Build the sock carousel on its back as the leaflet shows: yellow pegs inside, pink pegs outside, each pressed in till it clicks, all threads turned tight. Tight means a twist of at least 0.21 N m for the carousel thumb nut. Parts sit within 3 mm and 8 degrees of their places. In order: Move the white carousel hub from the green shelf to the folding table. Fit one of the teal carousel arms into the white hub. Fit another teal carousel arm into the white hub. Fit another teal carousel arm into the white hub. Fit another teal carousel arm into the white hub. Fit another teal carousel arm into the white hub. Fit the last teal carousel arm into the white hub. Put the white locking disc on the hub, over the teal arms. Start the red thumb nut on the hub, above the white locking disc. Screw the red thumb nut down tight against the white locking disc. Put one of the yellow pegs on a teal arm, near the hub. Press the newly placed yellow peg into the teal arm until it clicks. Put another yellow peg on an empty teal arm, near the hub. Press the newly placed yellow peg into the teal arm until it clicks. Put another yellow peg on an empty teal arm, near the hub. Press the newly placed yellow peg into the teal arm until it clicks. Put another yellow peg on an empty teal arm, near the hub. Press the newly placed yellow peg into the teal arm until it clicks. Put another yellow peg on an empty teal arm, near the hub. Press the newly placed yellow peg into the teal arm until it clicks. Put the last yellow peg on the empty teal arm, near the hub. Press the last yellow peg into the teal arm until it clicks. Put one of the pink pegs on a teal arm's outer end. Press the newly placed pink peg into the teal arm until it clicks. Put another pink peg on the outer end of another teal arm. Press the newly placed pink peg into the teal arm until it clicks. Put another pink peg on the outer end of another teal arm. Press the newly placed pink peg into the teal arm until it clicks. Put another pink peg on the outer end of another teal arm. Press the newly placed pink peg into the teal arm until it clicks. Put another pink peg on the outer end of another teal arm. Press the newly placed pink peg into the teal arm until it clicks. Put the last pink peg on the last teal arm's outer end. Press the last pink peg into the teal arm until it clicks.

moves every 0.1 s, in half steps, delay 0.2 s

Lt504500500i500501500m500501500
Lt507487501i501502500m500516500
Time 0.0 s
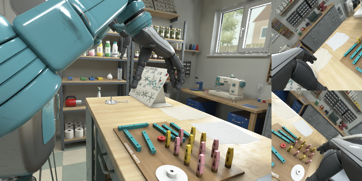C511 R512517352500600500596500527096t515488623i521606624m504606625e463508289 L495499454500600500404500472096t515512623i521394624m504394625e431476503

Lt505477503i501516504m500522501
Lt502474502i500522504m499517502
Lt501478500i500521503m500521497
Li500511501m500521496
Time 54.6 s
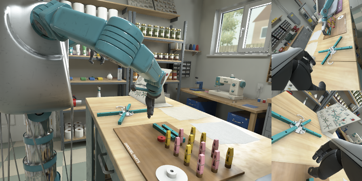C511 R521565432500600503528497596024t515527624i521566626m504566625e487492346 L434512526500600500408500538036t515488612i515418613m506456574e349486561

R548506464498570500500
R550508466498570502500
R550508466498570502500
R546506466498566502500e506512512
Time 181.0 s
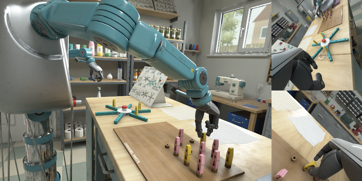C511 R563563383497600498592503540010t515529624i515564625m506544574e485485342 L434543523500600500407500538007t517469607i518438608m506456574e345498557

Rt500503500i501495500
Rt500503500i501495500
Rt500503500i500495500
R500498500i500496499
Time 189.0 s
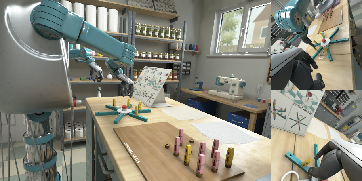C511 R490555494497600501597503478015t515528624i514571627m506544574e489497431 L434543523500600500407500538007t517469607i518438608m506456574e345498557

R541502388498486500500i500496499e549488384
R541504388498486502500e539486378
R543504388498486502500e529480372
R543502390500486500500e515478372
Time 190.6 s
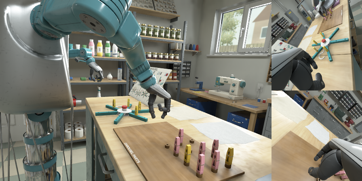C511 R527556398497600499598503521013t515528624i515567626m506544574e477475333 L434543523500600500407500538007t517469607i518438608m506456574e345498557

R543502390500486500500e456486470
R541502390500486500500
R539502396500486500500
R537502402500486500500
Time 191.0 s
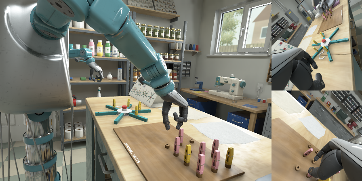C511 R536557374496600499595504531013t515528624i515567626m506544574e467471326 L434543523500600500407500538007t517469607i518438608m506456574e345498557

R527500432
R512500472498496498500
hold
hold
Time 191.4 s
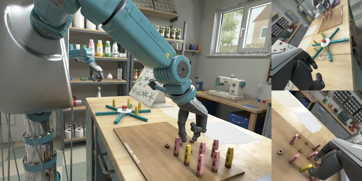C511 R542557359497600499593503538013t515528624i515567626m506544574e466468325 L434543523500600500407500538007t517469607i518438608m506456574e345498557

hold
R500508500
R500516500500498500500
R500520500
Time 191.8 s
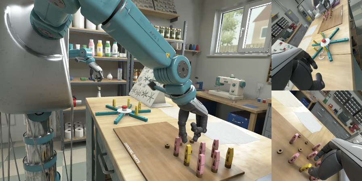C511 R541557359497600498592503538013t515528624i515567626m506544574e466468326 L434543523500600500407500538007t517469607i518438608m506456574e345498557

R500522500
R500524500
R500522500
hold
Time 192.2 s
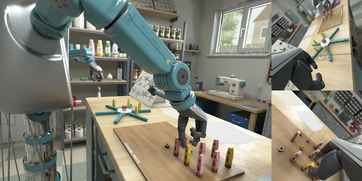C511 R541562359497600498592503539013t515528624i515567626m506544574e469470327 L434543523500600500407500538007t517469607i518438608m506456574e345498557

R500504500
hold
hold
R500500500500498500500t500501501i500496500
Rt500503501i501494500
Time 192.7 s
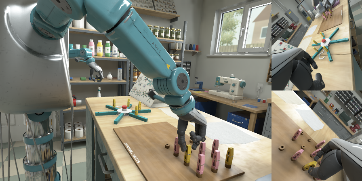C511 R541564359497600498592503539013t515528624i515567626m506544574e469470327 L434543523500600500407500538007t517469607i518438608m506456574e345498557

Rt500504500i501494500
Rt500505500i501494500
Rt500506500i500494500
Ri500494500
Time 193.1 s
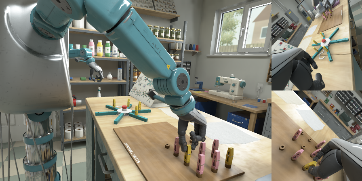C511 R541564359497600498592503539007t515531625i516561626m506544574e469470327 L434543523500600500407500538007t517469607i518438608m506456574e345498557

hold
R500498500t500506498i501493497
R500492500t501513495i502487494m500500497
R500478500t502518493i503483492
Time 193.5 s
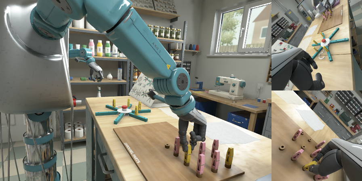C511 R541564359497600498592503539002t515533625i516557627m506544574e469470327 L434543523500600500407500538007t517469607i518438608m506456574e345498557

R500448500m500500497
R498422504i503484494m500500497
R486416520502494500500m500500497e460484480
R472426540502486500500m500500497
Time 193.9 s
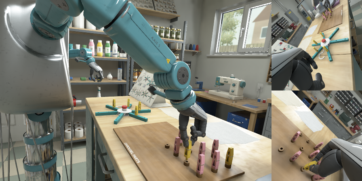C511 R542556359497600498592503539000t515535624i516556625m506544571e465467325 L434543523500600500407500538007t517469607i518438608m506456574e345498557

R452454566500474500500
R437482588500466500500i502483493m500500497
R431496601502462500500
R429500603502462500500
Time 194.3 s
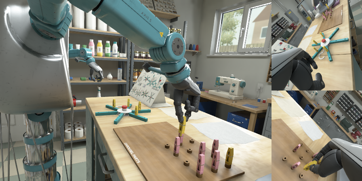C511 R534543370498600498585503552000t515535624i517556626m506544567e459464322 L434543523500600500407500538007t517469607i518438608m506456574e345498557

R429500605502462500500m500500497
R429500603502462500500e522516508
R429502603502462500500e530522512
R431500603502462500500
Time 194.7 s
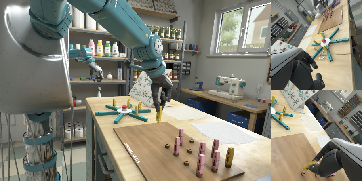C511 R518542392499600498568502574000t515535624i516556625m507545564e462466324 L434543523500600500407500538007t517469607i518438608m506456574e345498557

R431502603502462500500
R429500601504462500500
R429500601504462500500
R429500601502460500500
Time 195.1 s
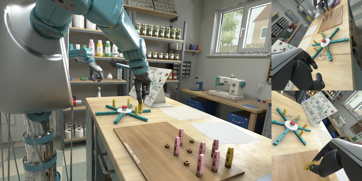C511 R503543415500600499544500590000t515535624i516556625m507545563e472471329 L434543523500600500407500538007t517469607i518438608m506456574e345498557

R429500603502462500500
R431500603502462500500
R431500603502462502500
R431500601502462502500e565536604
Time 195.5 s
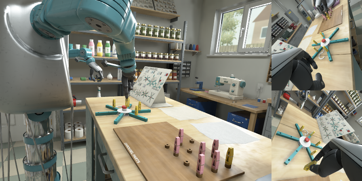C511 R487542436501600501516499599000t515535624i516556625m507545563e488480344 L434543523500600500407500538007t517469607i518438608m506456574e345498557

R429500601504462500500
R433502597504464500500
R443516582502468500500
R456532564502476500500t503516494m500501499
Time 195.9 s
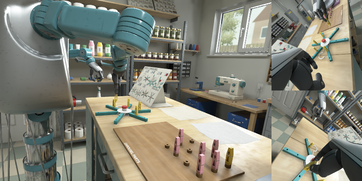C511 R472543458500600503488497599000t515535624i516556625m507545563e500488368 L434543523500600500407500538007t517469607i518438608m506456574e345498557

R474546536502486500500
R490554512
R498558500
R500554498
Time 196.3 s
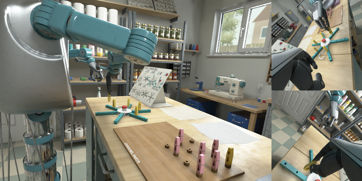C511 R464550470499600503473497596001t515535624i516556625m507545562e501495380 L434543523500600500407500538007t517469607i518438608m506456574e345498557

R502532500
hold
hold
hold
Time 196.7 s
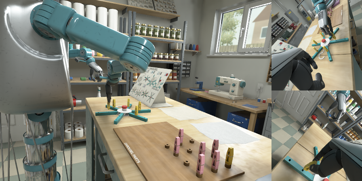C511 R464559470499600503473497596001t515535624i516556625m507546562e499498380 L434543523500600500407500538007t517469607i518438608m506456574e345498557

hold
R500508498502500502500
R500514498504500502500
R500514498
R500512500
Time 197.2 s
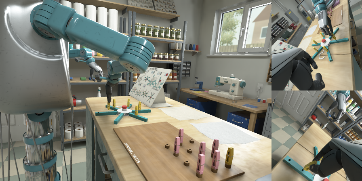C511 R464560470498600504473495596001t515535624i516556625m507546562e499499379 L434543523500600500407500538007t517469607i518438608m506456574e345498557

R500512500
R500514500
R500516500
R502518498
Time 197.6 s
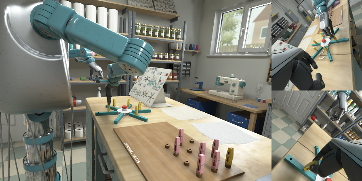C511 R464563470498600505473494596001t515535624i516556625m507546562e498500379 L434543523500600500407500538007t517469607i518438608m506456574e345498557

hold
Rt503515495
hold
hold
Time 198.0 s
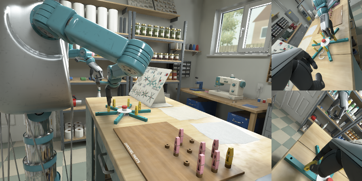C511 R464564470498600506473494596000t515536623i516557625m507546562e498501379 L434543523500600500407500538007t517469607i518438608m506456574e345498557

R500508498t502508498i502491497
R500504498t499500500i500500501
Rt500499500i500501500
Rt500499500i500501500
Rt500498500i499501499
R500496500t500498499i499503499
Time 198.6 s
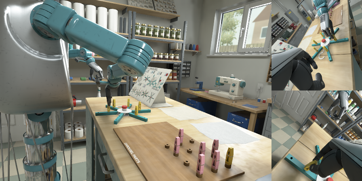C511 R464564469498600505473495596003t515534624i516558626m507546562e498501379 L434543523500600500407500538007t517469607i518438608m506456574e345498557

R498480502490502498500t500492500i499509499m500499504e510482518
R498466500482502494500i499508500m500500505
R500466494t501496501i500505500m500498508
R504476486m500499503
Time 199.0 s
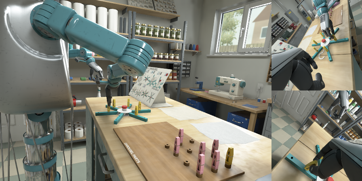C511 R464562469500600501474499596010t515529624i515564625m507545564e500498382 L434543523500600500407500538007t517469607i518438608m506456574e345498557

R506490480498500500500m500498505
R506500482t500501500
R504506490
R500512496m499500502
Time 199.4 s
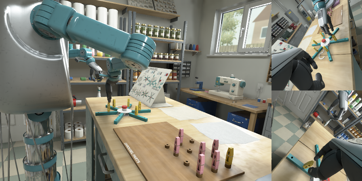C511 R465558466501600497474504596013t515527624i515567625m507543570e500496379 L434543523500600500407500538007t517469607i518438608m506456574e345498557

R500514500
R500516498m500501502
R502522498
R502526496i499502501m500501501
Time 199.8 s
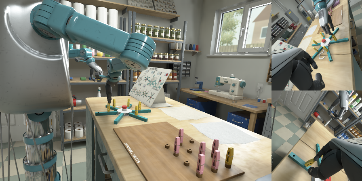C511 R465559466501600497474503596011t515527624i516565625m506542573e500496379 L434543523500600500407500538007t517469607i518438608m506456574e345498557

hold
Ri499504502
Ri499505502
hold
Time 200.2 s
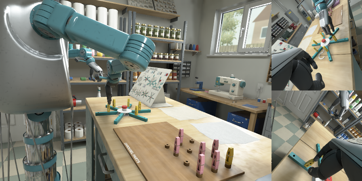C511 R465560466501600498474502596011t515527624i516563624m506543574e500497379 L434543523500600500407500538007t517469607i518438608m506456574e345498557

R502516496i499506502
R502506496i499506502
R508492492i499507502
R528476472498510500500
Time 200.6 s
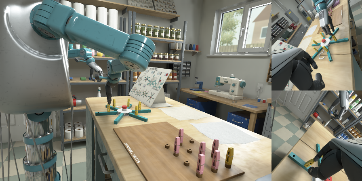C511 R465560466501600498474502596011t515527624i515564625m506543574e500497379 L434543523500600500407500538007t517469607i518438608m506456574e345498557

R552466450500520500500i500501500
R569476429500526500500i500497499
R579492419498530500500
R585502415498532500500i500497499
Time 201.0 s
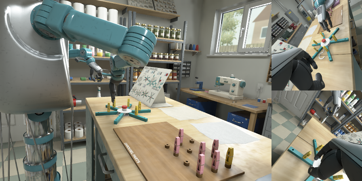C511 R475554456500600497486503599014t515527624i515569626m506543574e498491365 L434543523500600500407500538007t517469607i518438608m506456574e345498557

R585504415500534500500
R583504415500534500500
R583502415498532500500
R585502415498532500500
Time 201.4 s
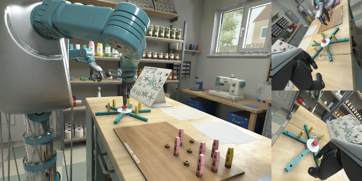C511 R493555438499600497511503599012t515527624i515566626m506543574e489483347 L434543523500600500407500538007t517469607i518438608m506456574e345498557

R585504417500532500500
R585504417500532500500
R585502415500532498500
R585502415498534498500
